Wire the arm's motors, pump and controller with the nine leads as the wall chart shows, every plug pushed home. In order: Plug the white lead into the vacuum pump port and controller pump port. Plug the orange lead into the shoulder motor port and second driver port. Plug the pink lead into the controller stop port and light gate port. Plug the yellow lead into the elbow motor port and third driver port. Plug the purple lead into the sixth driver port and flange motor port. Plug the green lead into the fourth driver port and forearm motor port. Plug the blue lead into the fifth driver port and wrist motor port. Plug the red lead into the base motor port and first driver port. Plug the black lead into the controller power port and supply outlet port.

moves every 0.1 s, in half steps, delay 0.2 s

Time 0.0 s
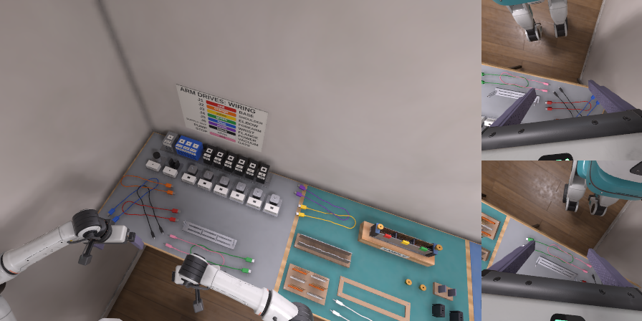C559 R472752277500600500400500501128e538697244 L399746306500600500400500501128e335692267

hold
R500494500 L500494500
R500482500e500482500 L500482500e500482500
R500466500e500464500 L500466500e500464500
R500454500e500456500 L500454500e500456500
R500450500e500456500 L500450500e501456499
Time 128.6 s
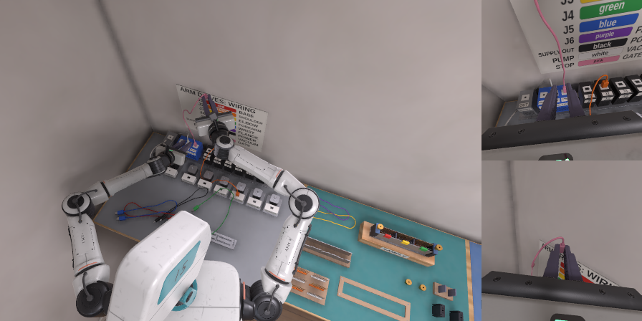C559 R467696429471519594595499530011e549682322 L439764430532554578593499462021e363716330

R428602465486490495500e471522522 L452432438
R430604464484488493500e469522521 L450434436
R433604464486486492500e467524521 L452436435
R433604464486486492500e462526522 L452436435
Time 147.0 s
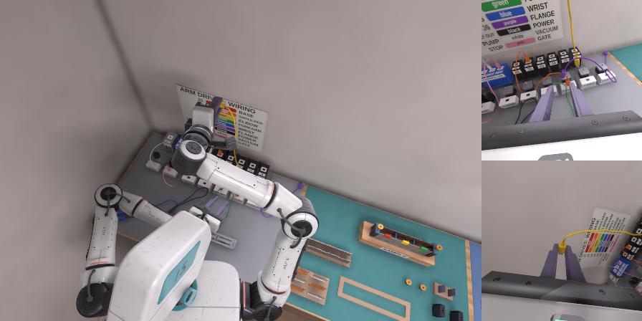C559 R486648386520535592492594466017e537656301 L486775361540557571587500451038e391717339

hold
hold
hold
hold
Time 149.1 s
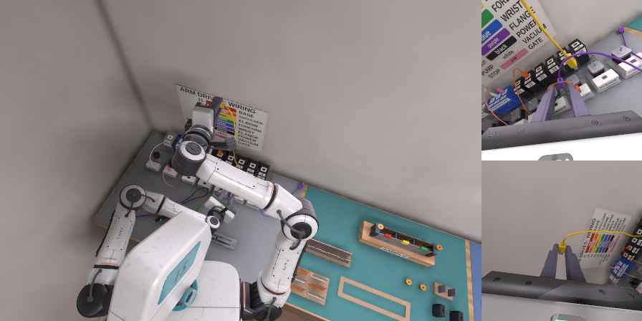C559 R487648387521534592493594467017e537655300 L497788381529554579576537447032e411718339

L503498503
hold
L500500500500500500468
hold
hold
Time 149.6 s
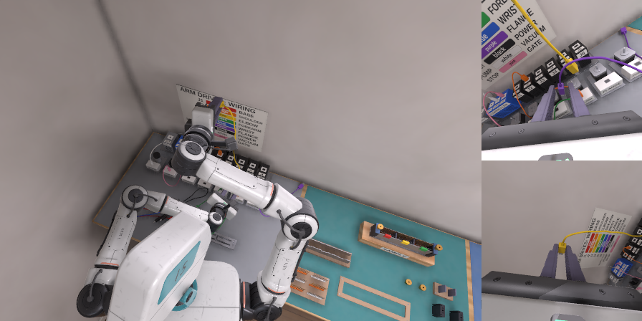C559 R486648386520534592493594467017e537655300 L498787382529554579576537447032e412718339

hold
hold
hold
hold
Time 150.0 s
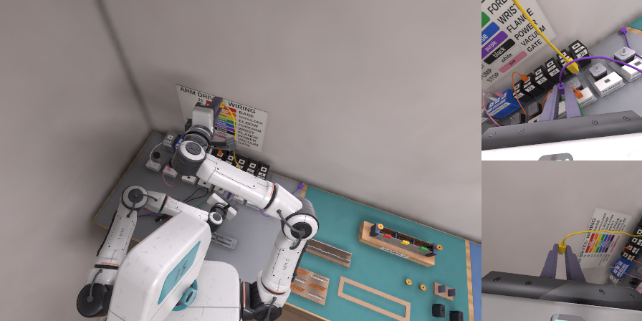C559 R487648386521534592493594467017e537655300 L498787382529554579576537447013e412718339

hold
L499502480499500499500
L497504456494500497500
L501512426476498496500
Re500498500 L509524406455498496500e494498500
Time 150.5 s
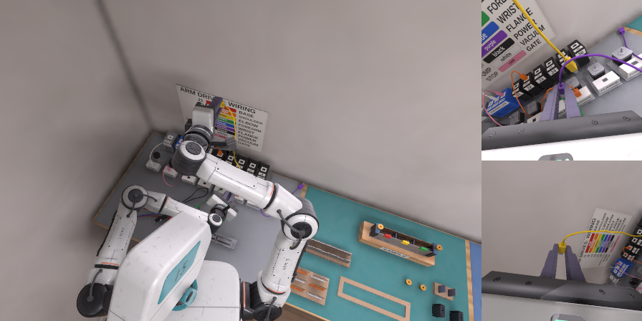C559 R487648387520534592493594467017e537655300 L498788378530555578576535446013e411718339

L529542417445496497500
L546558439443494499500
L550572459449494499500
L540574475459496497500
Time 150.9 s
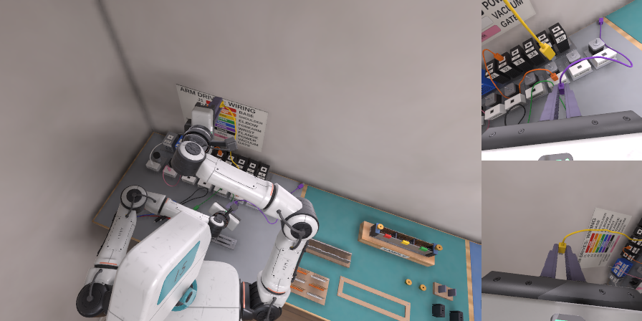C559 R487648386521534592493594467017e537655300 L505798360528582550579509440013e413721339

L522558488477498498500
L507536496493500499521
L500518500
hold
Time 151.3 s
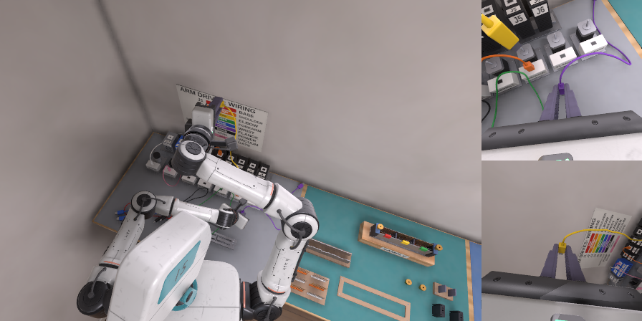C559 R487648387521534592493594467017e537655300 L509809357528588538580500440013e417730337

hold
hold
hold
hold
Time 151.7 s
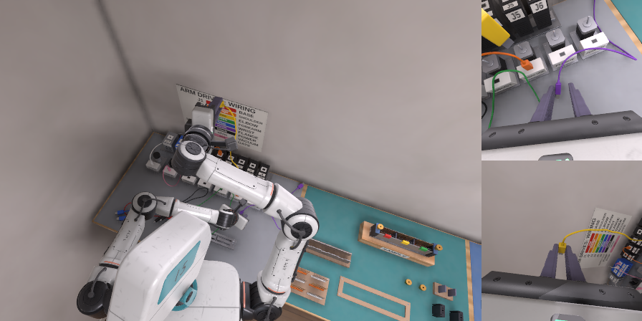C559 R486648386521534592493594467017e537655300 L509810357528588538580500440034e417730337

hold
hold
hold
hold
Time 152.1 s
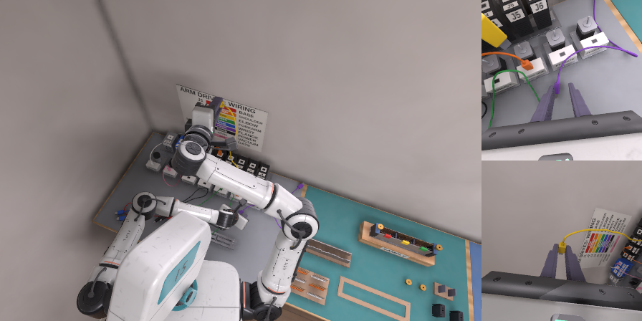C559 R487648386521534592493594467017e537655300 L509810357528588538580500440034e417730337

hold
hold
hold
hold
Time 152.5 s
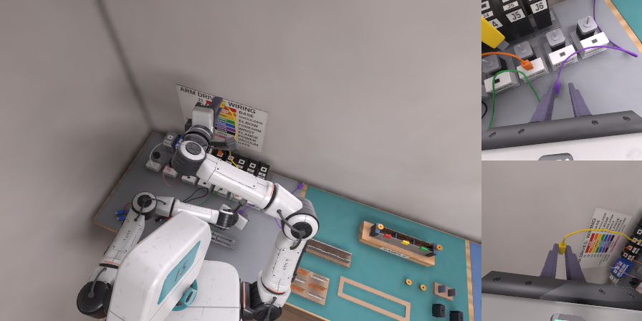C559 R487648386521534592493594467017e537655300 L509810357528588538580500440034e417730337

hold
hold
hold
hold
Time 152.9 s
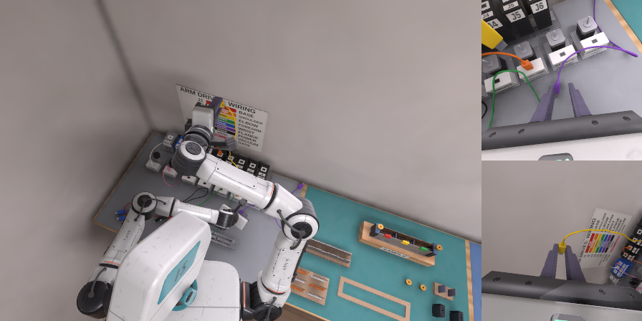C559 R487648386521534592493594467017e537655300 L509810357528588538580500440034e417730337

hold
hold
hold
hold
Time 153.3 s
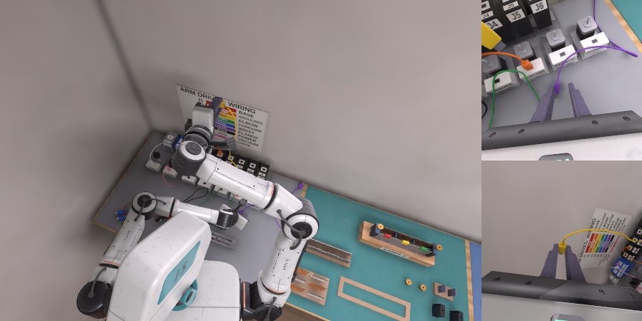C559 R487648386521534592493594467017e537655300 L509810357528588538580500440034e417730337

hold
L486488506501504499504
L471472511503510494500
L457452514504520490500e418468513
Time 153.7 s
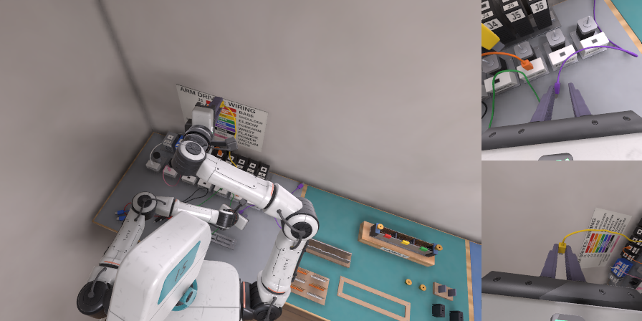C559 R487648386520534592493594467017e537655300 L508809358529588538580500439034e416729338

L450440518505528486500e394458510
L450438518508530483500
L451442514508530483500
L455444513511530483500
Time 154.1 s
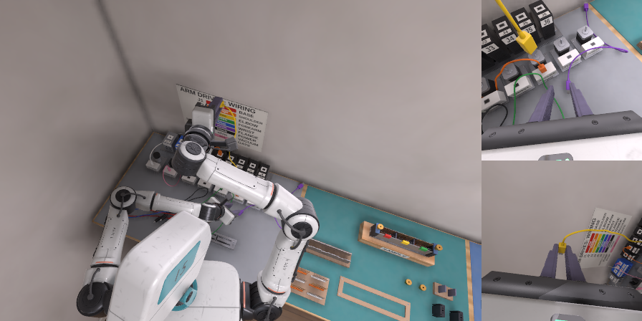C559 R486648387520534592493594467017e537655300 L496795362547581535565495424038e394722340

L457444514511528483500
L455446515511528483500
L458444518512528481500e423468468
L462442522514526483500
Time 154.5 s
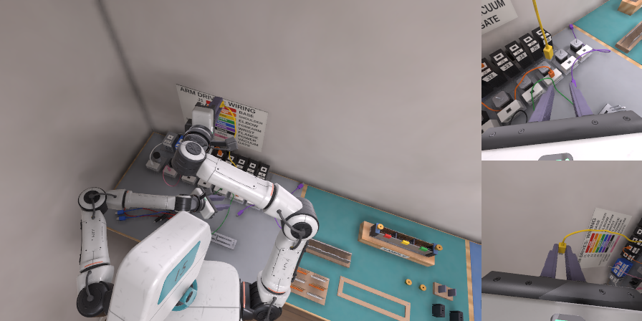C559 R487648386520534592493594467017e537655300 L487784364562572530548495413038e373718335

L474442528514524483500
L509466531512520484500
L545492531511516488500
L550508520506510494500
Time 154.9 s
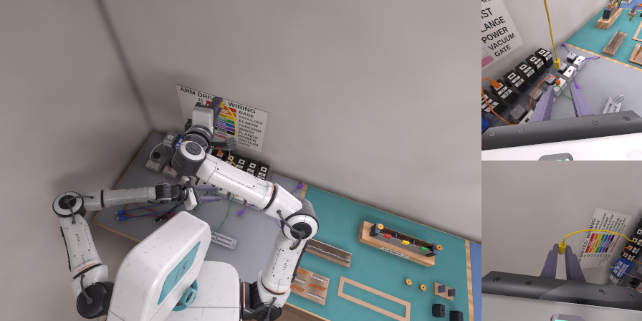C559 R486648386521534592493594467017e537655300 L483773370576560524532498405038e363713330

L534510510
L516506504
hold
hold
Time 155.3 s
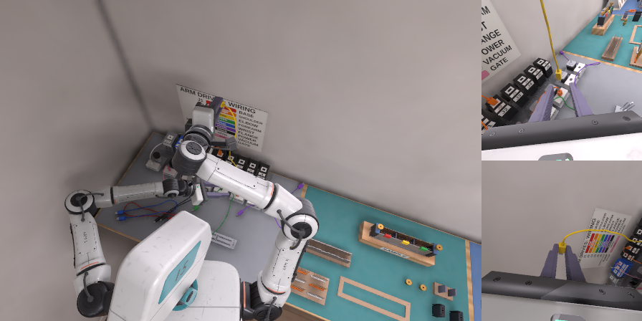C559 R487648386521534592493594467017e537655300 L491775373579558522527500404038e369717334

hold
hold
hold
hold
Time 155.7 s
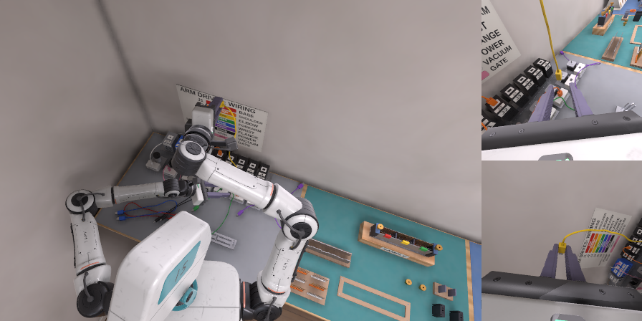C559 R487648386521534592493594467017e537655300 L491775373579558522527500404038e369717334

hold
hold
R501496499502492507500
R503492497506480514500
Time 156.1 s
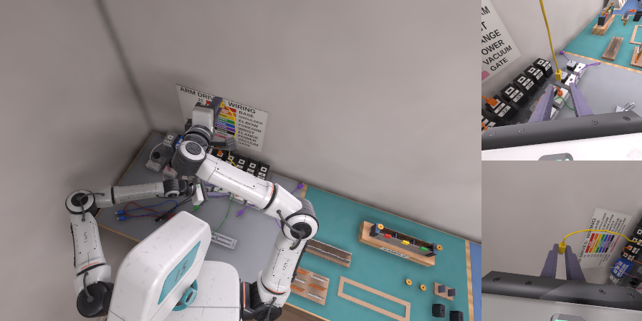C559 R487648386521534592493594467017e537655300 L491775373579558522527500404038e369717334

R504490496509464525500 L500500500
R503488491511452532500
R501486490509446537500
R497486489509446537500
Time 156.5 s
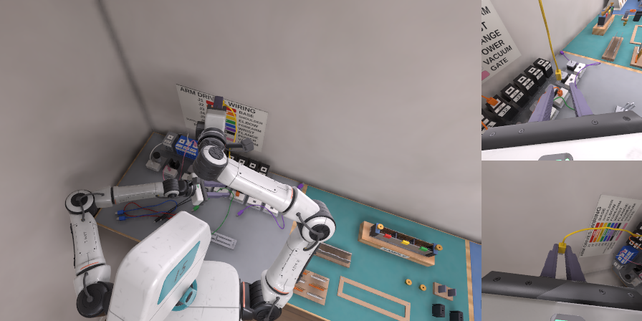C559 R487646385492529595484594470017e554663300 L491775373579558522527500404038e369717333

R497486486507444537500
R497486483505444535500e574580501
R500484483504442534500
R499484480501442534500
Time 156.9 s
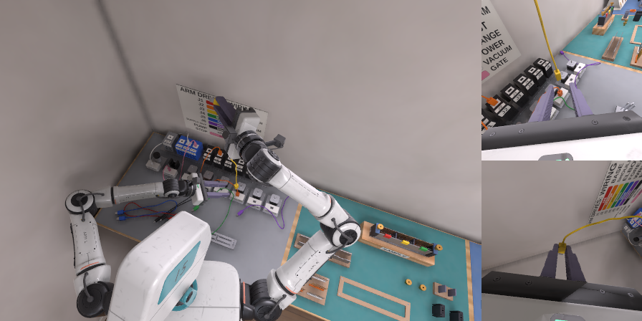C559 R486643382448516584472590466017e574680301 L491775373579558522527500404038e369717333

R502484483499442533500
R504484482498442531500
R507484479498440528500
R508482477496440527500
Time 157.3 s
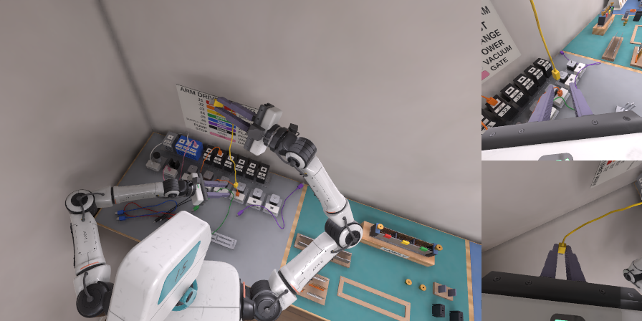C559 R487639378416499554469582452017e579696306 L491775373579558522527500404038e369717334

R509484476496442524500
R511486477498448520500
R509490481498462514500
R507494487497476509500
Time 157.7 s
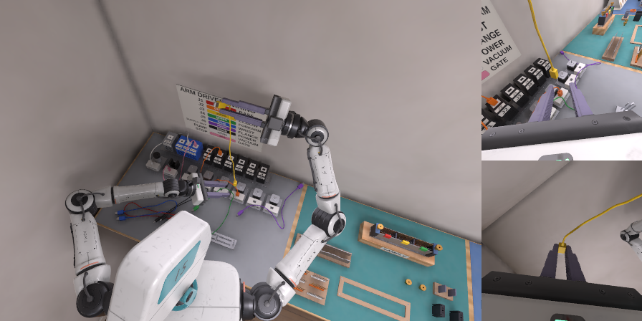C559 R490636373403483515477576439017e571705317 L491775373578558522527500404038e369717334

hold
R500498497501496501500
hold
R499502501500500500500
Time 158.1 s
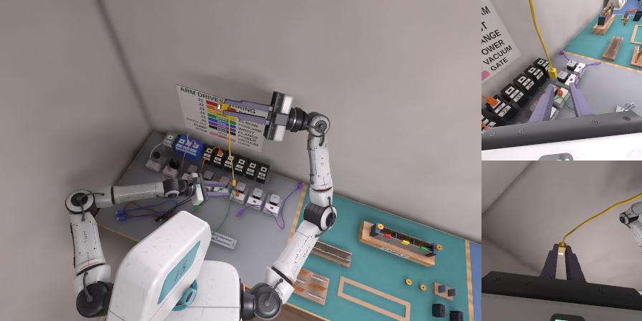C559 R491635371402479504481575436017e567706320 L491775373579558522527500404038e369717334

hold
R500500500
hold
hold
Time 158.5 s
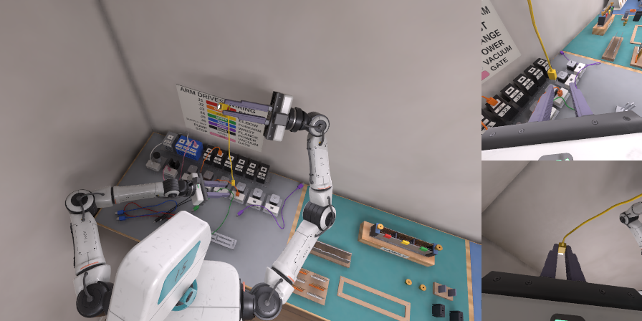C559 R491635371402479504481575436017e567706320 L491775373579558522527500404038e369717334

hold
hold
hold
hold
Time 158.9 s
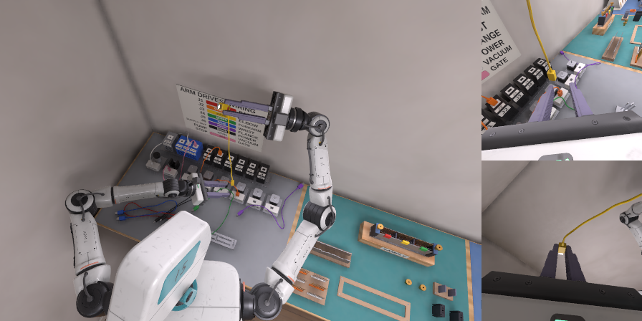C559 R491635371402479504481575436017e567706320 L491775373579558522527500404038e369717334

hold
hold
hold
hold
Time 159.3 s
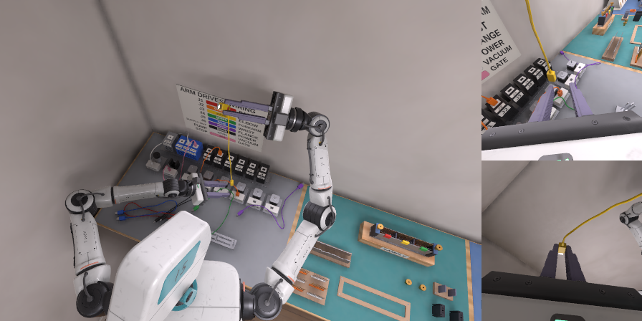C559 R491635371402479504481575436017e567706320 L491775373579558522527500404038e369717334

hold
hold
hold
hold
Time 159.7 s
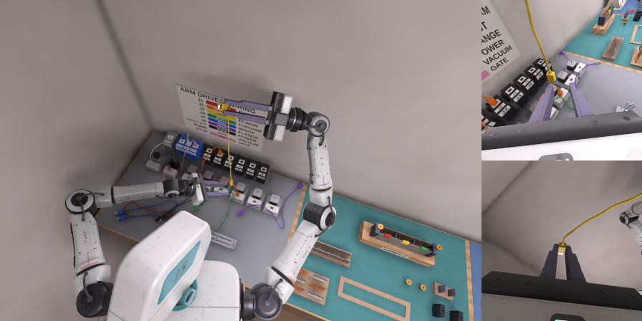C559 R491635371402479504481575436017e567706320 L491775373579558522527500404038e369717334

hold
hold
hold
hold
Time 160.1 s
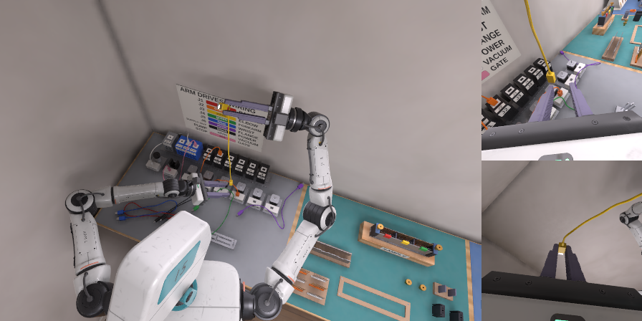C559 R491635371402479504481575436017e567706320 L491775373579558522527500404038e369717334

L500494514501508499500
L502486527501516499500
L502482532500520500500
L505482530500520500500
L513488518501514499500
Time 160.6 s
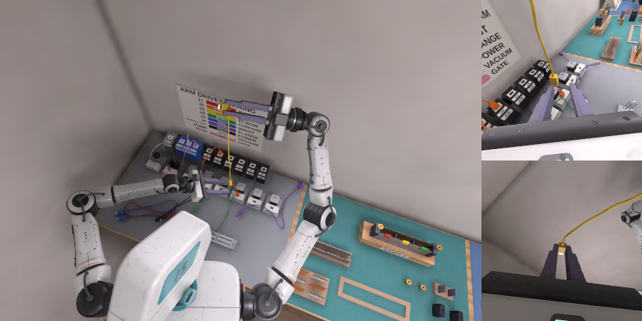C559 R491635371402479504481575436017e567706320 L491772378581557515518500402038e370723334

L519496507
L520500502
L517500502
hold
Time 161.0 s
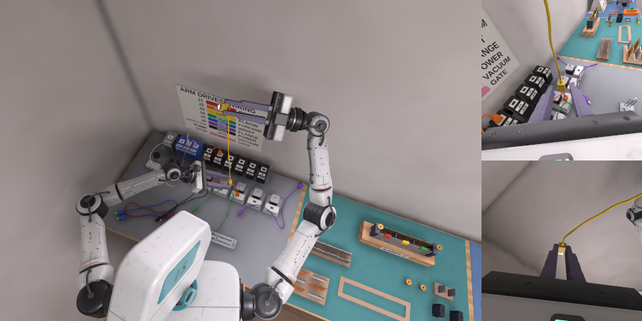C559 R491635371402479504481575436017e567706320 L494771380582557510511500401038e375726335

hold
hold
L500500500500500500462
hold
